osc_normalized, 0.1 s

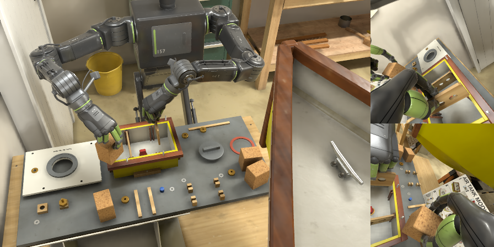R 554 -305 250, 0 0 -100, 67 74 0, 48, tips 15 15 124, 24 77 125, 6 77 126, -10 43 56, -22 42 50. L 436 -138 200, 1 0 -100, -2 100 0, 0, tips 15 -38 124, 25 -52 126, 6 -53 125, -10 -42 56, -22 -42 51. Base. Camera 1369 -256 1095, -69 17 -70, 23 97 1

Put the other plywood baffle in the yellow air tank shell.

[0.000, 0.000, 0.000, 0.000, 0.000, 0.000, 0.31, 0.000, 0.000, 0.000, 0.000, 0.000, 0.000, 0.000, 0.000, 0.000, 0.000, 0.000, 0.000, 0.000, 0.000, 0.000, 0.012, -0.008, -0.010, 0.002, 0.002, -0.004, 1.00, 0.000, 0.000, 0.000, 0.000, 0.000, 0.000, 0.000, 0.000, 0.000, 0.000, 0.000, 0.000, 0.000, 0.000, 0.000, 0.000, 0.000, 0.000]
